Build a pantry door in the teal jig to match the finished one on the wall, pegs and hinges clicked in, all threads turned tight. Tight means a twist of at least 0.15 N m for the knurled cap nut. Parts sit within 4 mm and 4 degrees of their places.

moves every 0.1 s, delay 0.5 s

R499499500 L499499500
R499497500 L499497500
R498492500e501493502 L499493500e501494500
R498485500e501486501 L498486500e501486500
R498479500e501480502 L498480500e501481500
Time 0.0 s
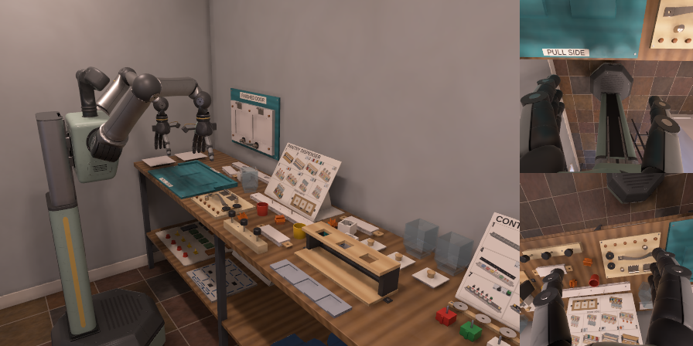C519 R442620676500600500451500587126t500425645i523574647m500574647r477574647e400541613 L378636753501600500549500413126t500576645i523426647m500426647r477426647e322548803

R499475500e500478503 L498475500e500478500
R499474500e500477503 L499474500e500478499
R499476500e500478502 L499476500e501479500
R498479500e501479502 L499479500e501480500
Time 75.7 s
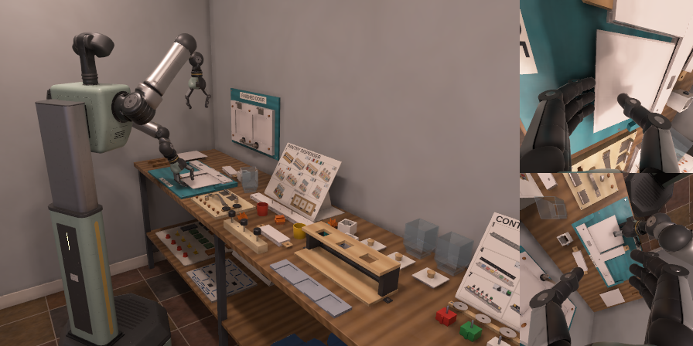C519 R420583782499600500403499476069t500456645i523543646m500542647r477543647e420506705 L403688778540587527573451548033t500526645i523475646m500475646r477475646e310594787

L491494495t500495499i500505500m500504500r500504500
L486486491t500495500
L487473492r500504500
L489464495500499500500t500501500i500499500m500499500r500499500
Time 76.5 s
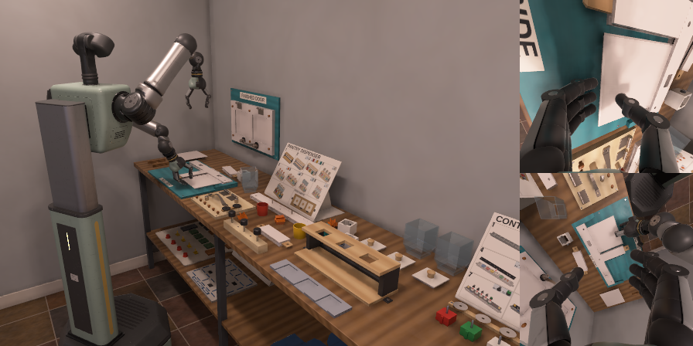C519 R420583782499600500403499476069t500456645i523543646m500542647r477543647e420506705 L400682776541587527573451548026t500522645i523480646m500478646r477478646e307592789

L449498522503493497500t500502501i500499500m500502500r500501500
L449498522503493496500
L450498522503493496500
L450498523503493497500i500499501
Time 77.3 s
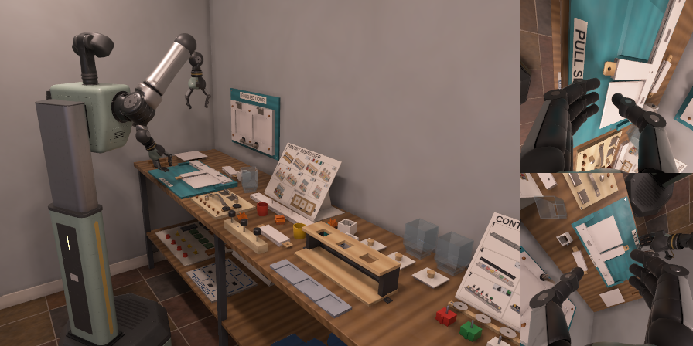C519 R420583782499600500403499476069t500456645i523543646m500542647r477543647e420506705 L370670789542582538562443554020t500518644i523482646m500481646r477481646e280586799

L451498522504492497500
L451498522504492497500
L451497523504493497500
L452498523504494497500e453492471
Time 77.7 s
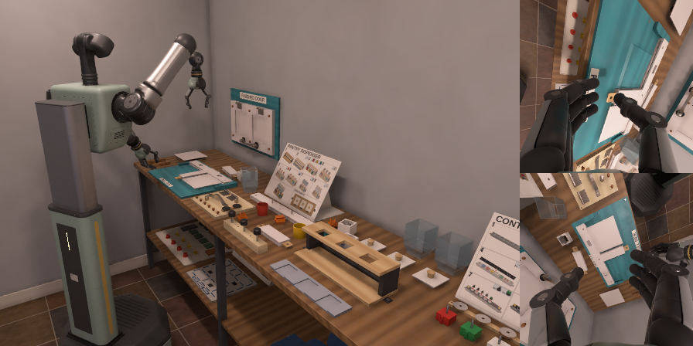C519 R420583782499600500403499476069t500456645i523543646m500542647r477543647e420507705 L346669801542578547552437558022t500520645i523481647m500481647r477481646e248583797

L452498522504493497500e459492471
L452498523504493497500e464494470
L455498521504494497500e469495471
L462498518504494498500e477496477
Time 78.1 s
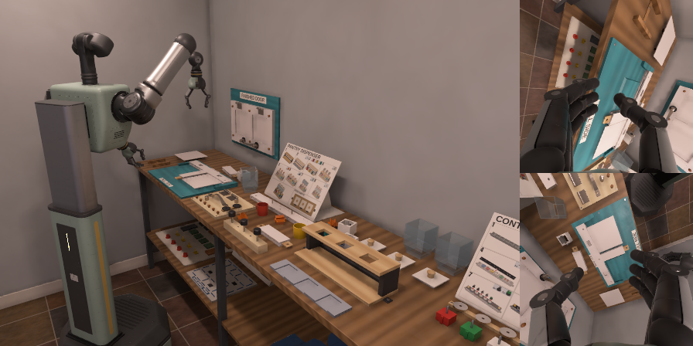C519 R420583782499600500403499476069t500456645i523543646m500542647r477543647e420506705 L326669810539574555544433560022t500520645i523481647m500481647r477481646e229582790

L478498510e489498488
Le497499497
L501499499
hold
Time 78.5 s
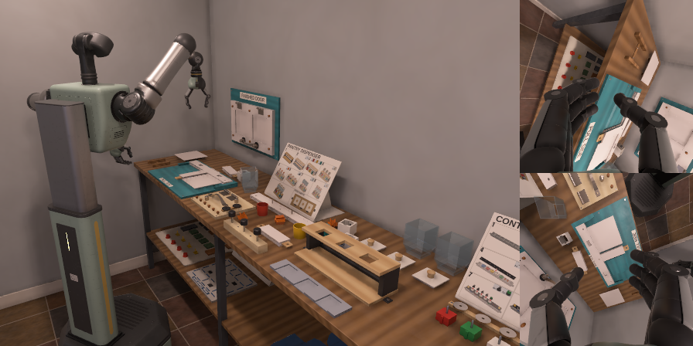C519 R420583782500600500403499476069t500456645i523543646m500542647r477543647e420506705 L302668822536569563534427560022t500520645i523481647m500481647r477481646e207578773

hold
hold
L501499498
L502499497
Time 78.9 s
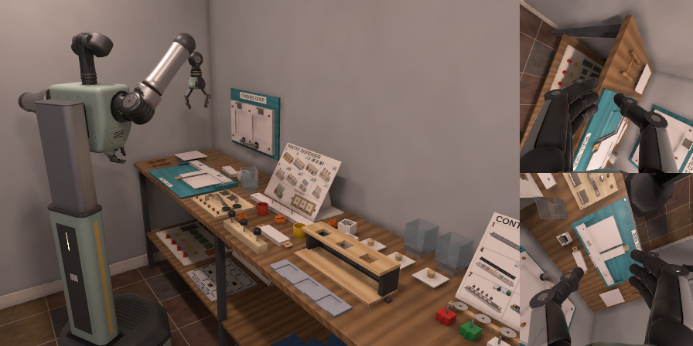C519 R420583782500600500403500476069t500456645i523543646m500542647r477543647e420506706 L297668825534567566531426559022t500520645i523481647m500481647r477481646e203577769

hold
hold
hold
hold
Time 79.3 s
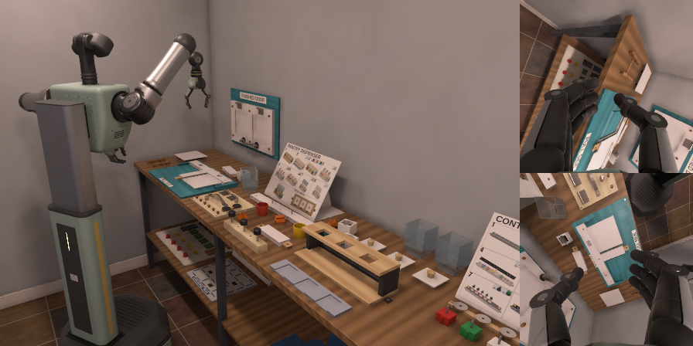C519 R420583782500600500403500476069t500456645i523543646m500542647r477543647e420506705 L297668825534567566531426559022t500520645i523481647m500481647r477481646e203577769

B500501497
B502504487
B504509472
B506513457
B507516445
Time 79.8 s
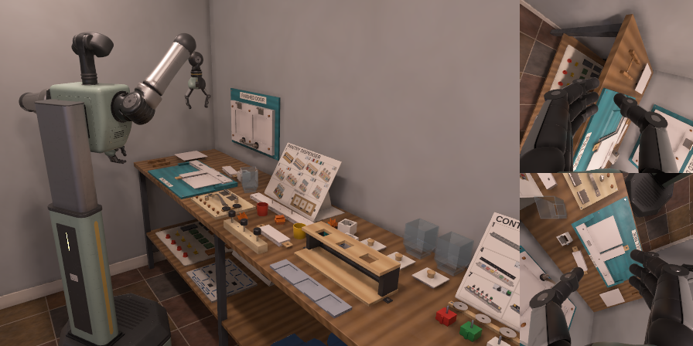C519 R420583782500600500403500476069t500456645i523543646m500542647r477543647e420506705 L297668825534567566531426559022t500520645i523481647m500481647r477481646e204577770

B509519436
B510521430
B511521428
B510520429
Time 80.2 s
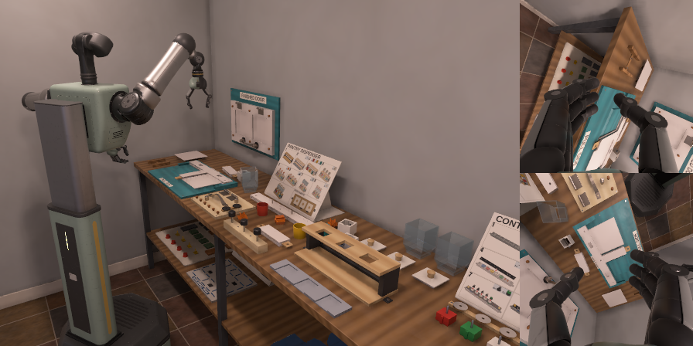C519 R424583778500600500402500482069t500456645i523543646m500542647r477543647e420506700 L304668827538567564535426557022t500520645i523481647m500481647r477481646e209577781

B510519432
B509517439
B507515448
B505512462
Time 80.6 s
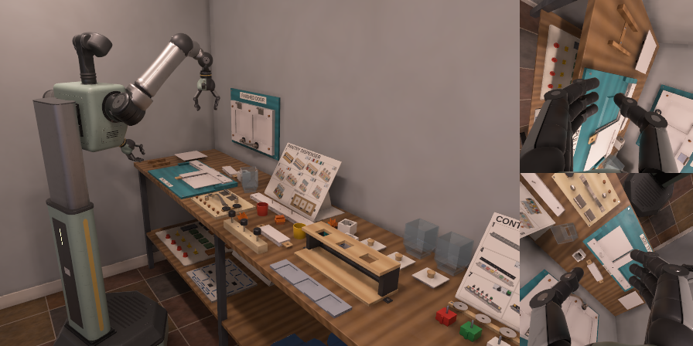C519 R436583764500600500400500499069t500456645i523543646m500542647r477543647e418506690 L326668834548567556544426551022t500520645i523481647m500481647r477481646e222577801

B503507475
hold
hold
hold
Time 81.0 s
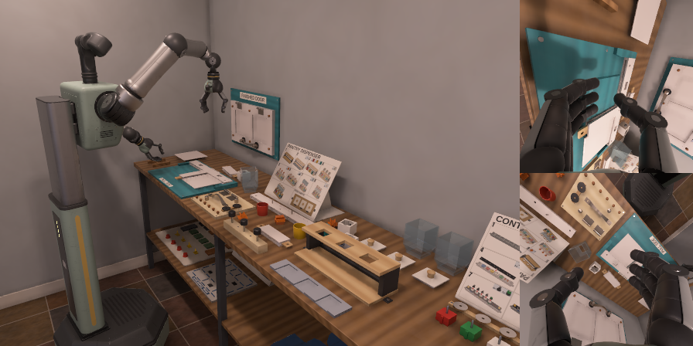C519 R448583744499600500402499521069t500456645i523543646m500542647r477543647e414506673 L356668836559567544554426540022t500520645i523481647m500481647r477481646e250577829

hold
hold
hold
L497501514
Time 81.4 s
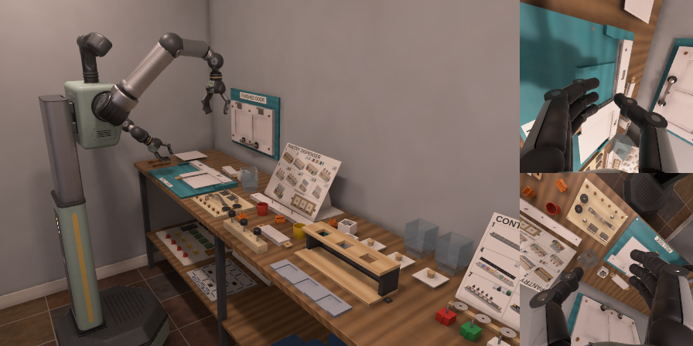C519 R450583738500600500404500527069t500456645i523543646m500542647r477543647e412506670 L364668835562567540557426536022t500520645i523481647m500481647r477481646e256577833

L495502529
L494503541
L493505545
L492505547
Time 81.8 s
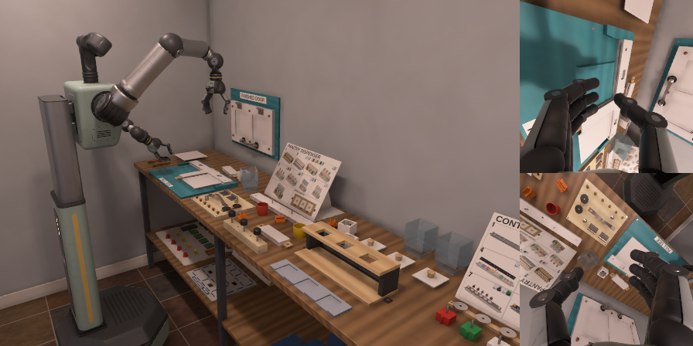C519 R450583737500600500404500527069t500456645i523543646m500542647r477543647e412506671 L364668835562567540557426536022t500520645i523481647m500481647r477481646e255577833

L492505548
L492505548
L493505548
L493504547
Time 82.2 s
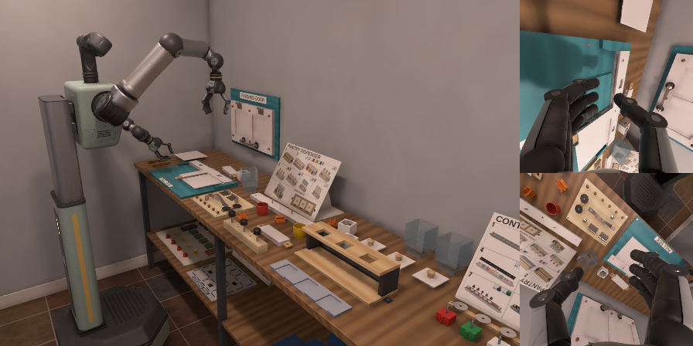C519 R450583738500600500404500527069t500456645i523543646m500542647r477543647e412506671 L362669846562567540557426536022t500520645i523481647m500481647r477481646e253576832

L492504547
L493504547e517502506
L493504546e521501507
L494503541e520505506
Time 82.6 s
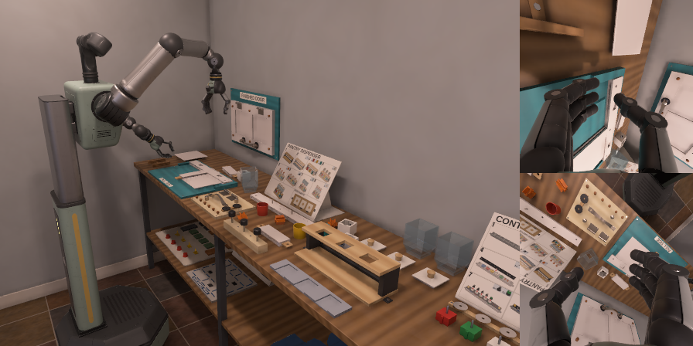C519 R450583738500600500404500527069t500456645i523543646m500542647r477543647e412506671 L359672870562567540557426536022t500520645i523481647m500481647r477481646e253576832

L494502533e518506505
L496501518e512504503
L499498505
hold
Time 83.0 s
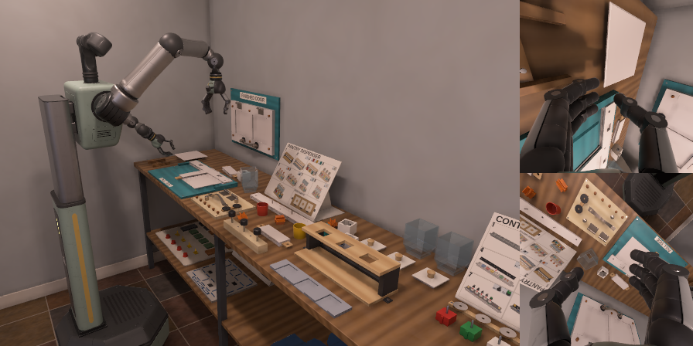C519 R450583738500600500404500527069t500456645i523543646m500542647r477543647e412506671 L356675892562567540557426536022t500520645i523481647m500481647r477481646e259577834

hold
hold
hold
L500500498
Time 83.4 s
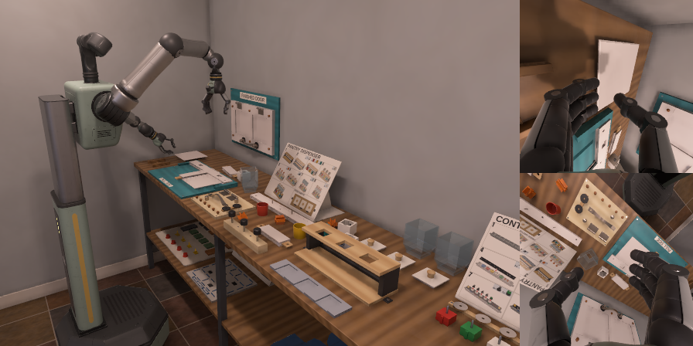C519 R450583738500600500404500527069t500456645i523543646m500542647r477543647e412506670 L354676904562567540557426536022t500520645i523481647m500481647r477481646e263578835

hold
hold
L501498498
hold
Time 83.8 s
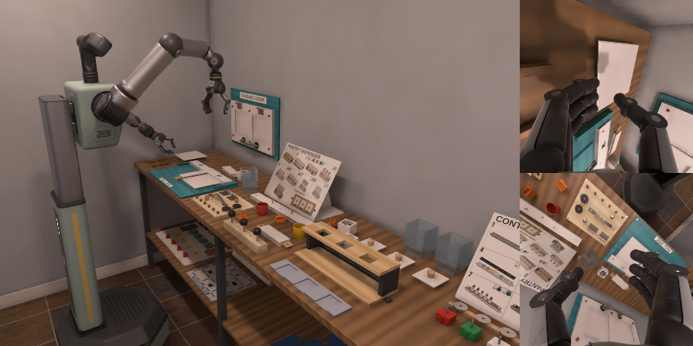C519 R450583738500600500404500527069t500456645i523543646m500542647r477543647e412506670 L354676904562567540557426536022t500520645i523481647m500481647r477481646e263578835

hold
L506508500
L512517502
L514522503500499500500
L513521503
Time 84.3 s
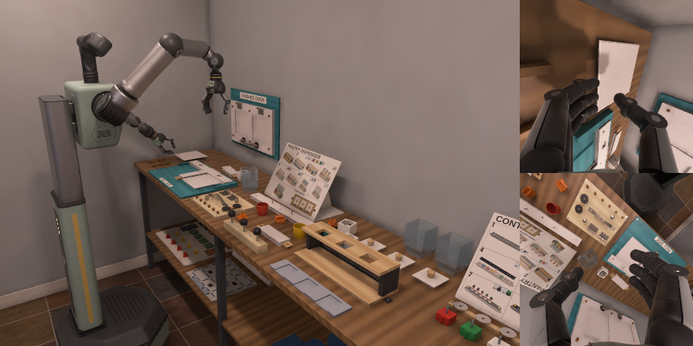C519 R450583738500600500404500527069t500456645i523543646m500542647r477543647e412506670 L354676904562567540557426536022t500520645i523481647m500481647r477481646e263578835

L510519503
L507515503
L507510503
L509504504
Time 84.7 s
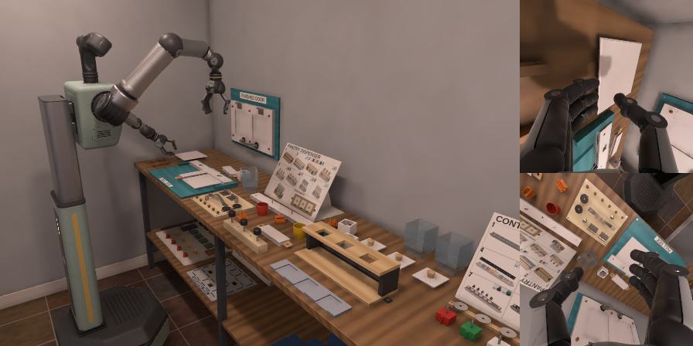C519 R450583738500600500404500527069t500456645i523543646m500542647r477543647e412506671 L358681904562567540557426536022t500520645i523481647m500481647r477481646e270582836

L510501505
L509499505
hold
L501498500
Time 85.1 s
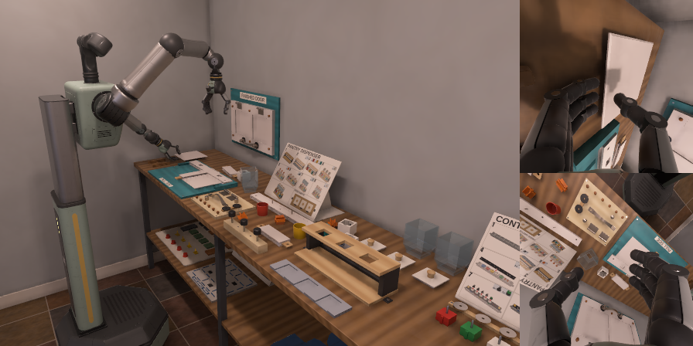C519 R450583738500600500404500527069t500456645i523543646m500542647r477543647e412506670 L362689906562567541556426537022t500520645i523481647m500481647r477481646e277587836

hold
hold
hold
hold
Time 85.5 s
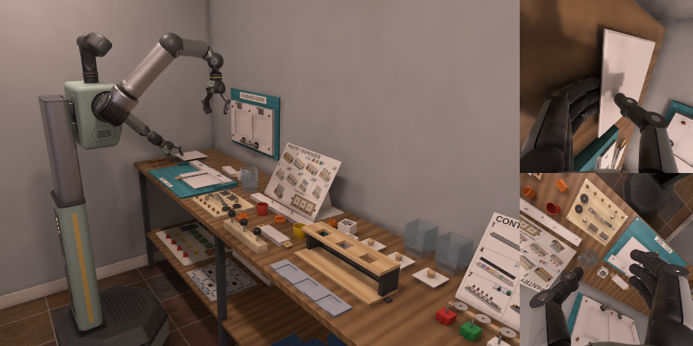C519 R450583738500600500404500527069t500456645i523543646m500542647r477543647e412506670 L366691909562567541556426537022t500520645i523481647m500481647r477481646e282590836

Lt500496500i500504500m500503500r500503500
Lt500495500i500506500m500505500r500504500
Lt500495500r500504500
Lt500495500i500506500m500505500r500505500
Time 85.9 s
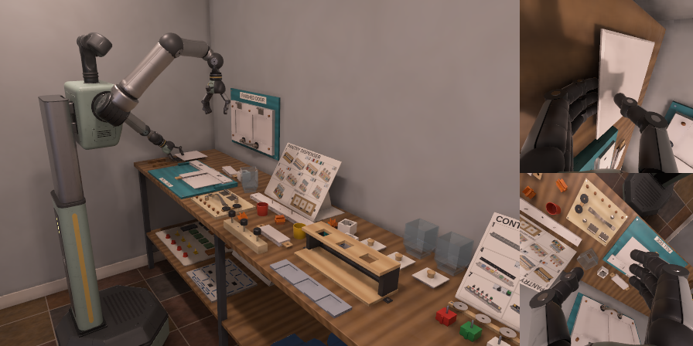C519 R450583738500600500404500527069t500456645i523543646m500542647r477543647e412506670 L366691909562567541556426537022t500520645i523481647m500481647r477481646e283590836

Lt500495500i500506499m500505500r500505500
Lt500495500i500506499m500505500r500505500
Lt500499500i500501499m500505500r500505500
Lt500492496i500505498m500504498r500504498
Lt500475486i500514494m500512494r500512494
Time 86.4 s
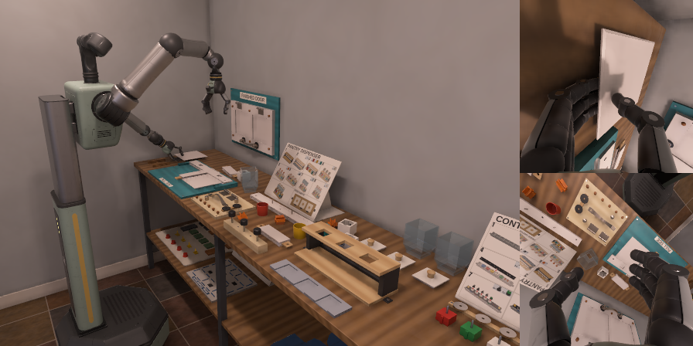C519 R450583738500600500404500527069t500456645i523543646m500542647r477543647e412506670 L366691909562567541556426537013t500516645i523486647m500485647r477485646e283590836

Lt500462474i500522489m500520489r500519490
L500494499t500461471i500524487m500523488r500522488
L500485499t500465474i500525487r500523488
L501478500t500467476
L503475501t500469478i500526486m500524487
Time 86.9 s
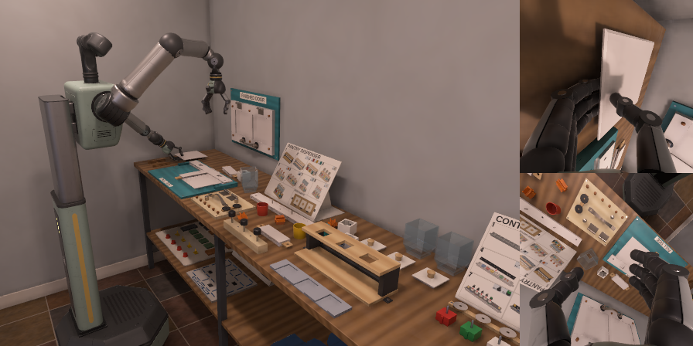C519 R450583738500600500404500527069t500456645i523543646m500542647r477543647e412506670 L366691909562567541556426537005t500512644i523489647m500489646r477489646e283590836

L507473502t500470479r500524487
L509471504
L510469505
L510467505i500524487r500522488
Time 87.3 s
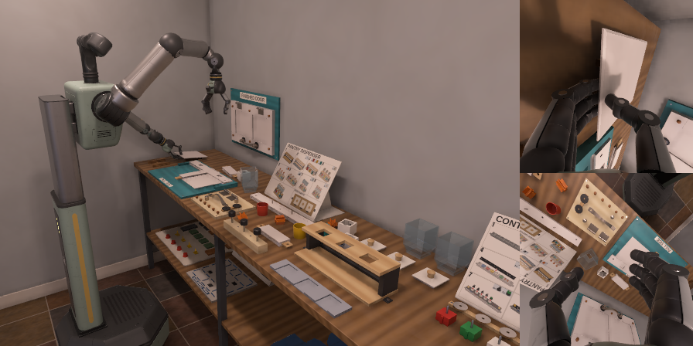C519 R450583738500600500404500527069t500456645i523543646m500542647r477543647e412506670 L367687909562566541556425536000t500506641i523489646m500489646r477489646e281589836

L508464503
L506460500
L503465491e491484501
L502477478e487486499
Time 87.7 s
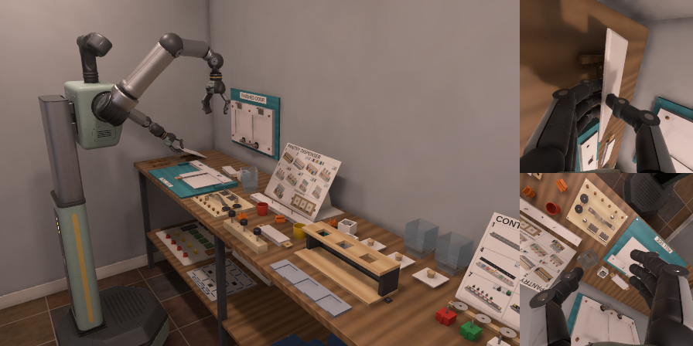C519 R450583738500600500404500527069t500456645i523543646m500542647r477543647e412506670 L370674911562567541556426537000t500507642i523491646m500491645r477490645e279581838

L500488464
L499496454
L499499447
L499500445
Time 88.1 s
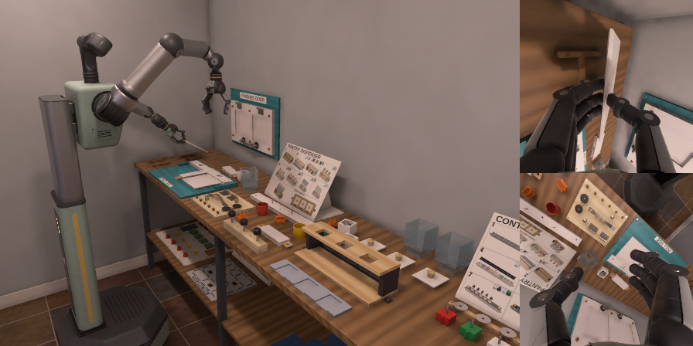C519 R450583738500600500404500527069t500456645i523543646m500542647r477543647e412506670 L373660912562567541556426537000t500507642i523491646m500491645r477490645e276576838

L498500445
L498501446
L499501446
L499500446500499499500
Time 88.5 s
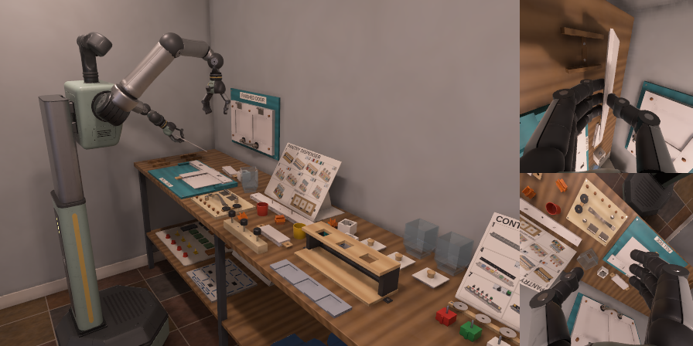C519 R450583738499600500404499527069t500456645i523543646m500542647r477543647e412506670 L373657894562567541556426537000t500508642i523491646m500491645r477490645e265572836

L499500447
L498500446
L498500447e506500502
L499500446
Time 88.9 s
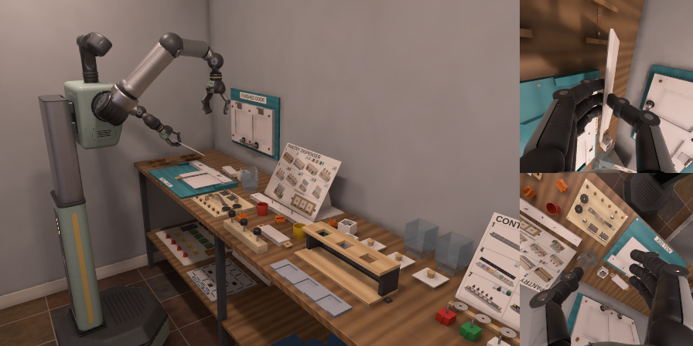C519 R450583738500600500404499527069t500456645i523543646m500542647r477543647e412506670 L372657873561567541556426537000t500508642i523491646m500491645r477490645e260572835

L500500449
L498501456
L499499468500500500500
L499499485
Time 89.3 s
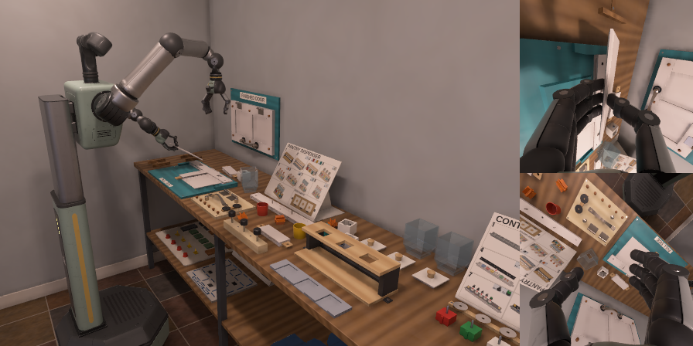C519 R450583738500600500404500527069t500456645i523543646m500542647r477543647e412506671 L371658850561567542555426538000t500508642i523491646m500491645r477490645e257573834

hold
hold
hold
Lt500469479i500524487
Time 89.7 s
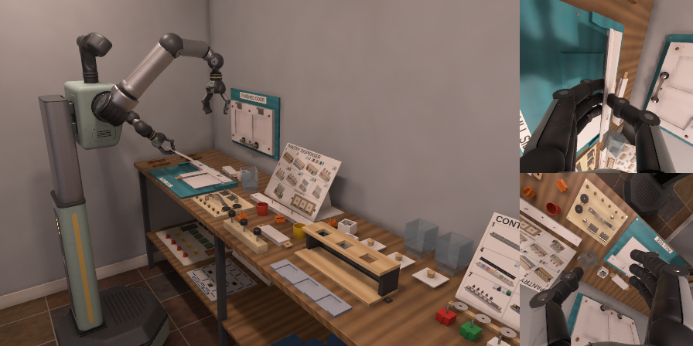C519 R450583738500600500404500527069t500456645i523543646m500542647r477543647e412506671 L371659830561567542555426538000t500508642i523491646m500491645r477490645e261575835

L501500499
L504508503
L505516507
L502519505
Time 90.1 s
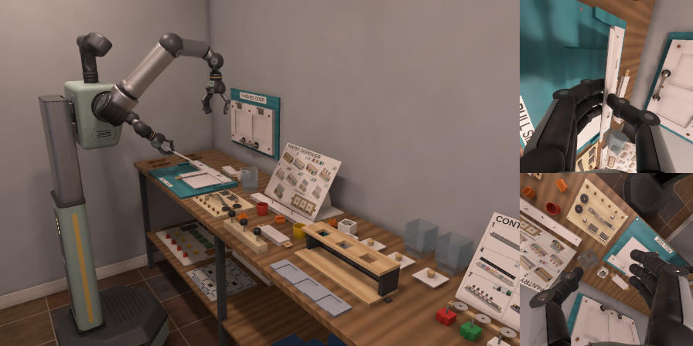C519 R450583738500600500404500527069t500456645i523543646m500542647r477543647e412506671 L371659828561567542556426538000t500508642i523491646m500491645r477490645e263575836

L496517500
L491516494
L490515492501501499500
L490517492
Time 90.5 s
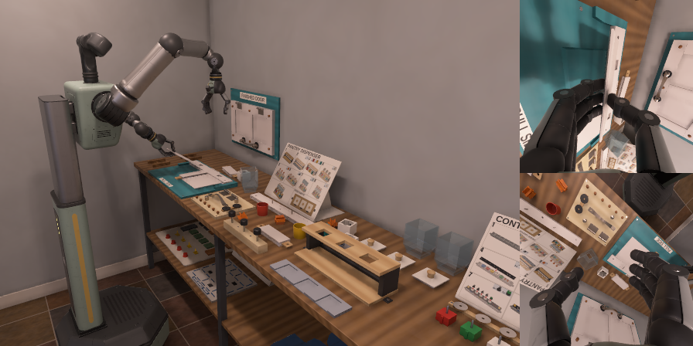C519 R450583738500600500404500527069t500456645i523543646m500542647r477543647e412506671 L372661830561567542556426538000t500508642i523492646m500491645r477490645e264576836

L490520492
L491521493e503515498
L492521494e502517497
L493520495e503516497
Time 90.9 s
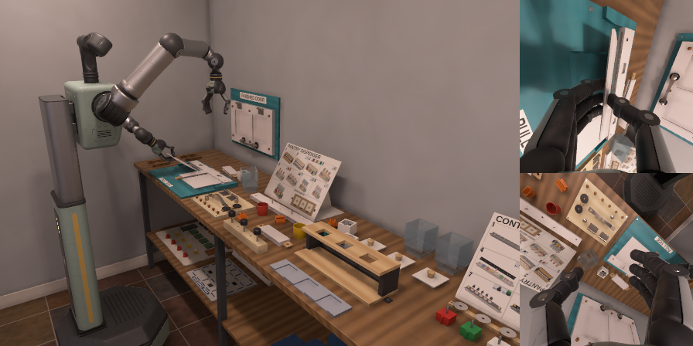C519 R450583738500600500404500527069t500456645i523543646m500542647r477543647e412506671 L370671829562567541556426537000t500508642i523492646m500491645r477491645e266580836

L495518495500500501500t500470480i500525485m500523487r500522488
L496517496
L497515496t500471481m500524486r500523487
L497510497
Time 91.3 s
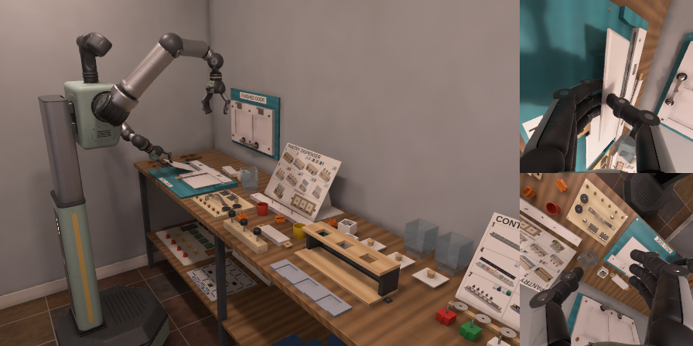C519 R450583738500600500404500527069t500456645i523543646m500542647r477543647e412506671 L367678827562566542555425537000t500507642i523491646m500491646r477490645e266584835

L498503498t500472483i500527484r500524487
hold
hold
L499500498498500503500t500485493i500515493m500513494r500513494
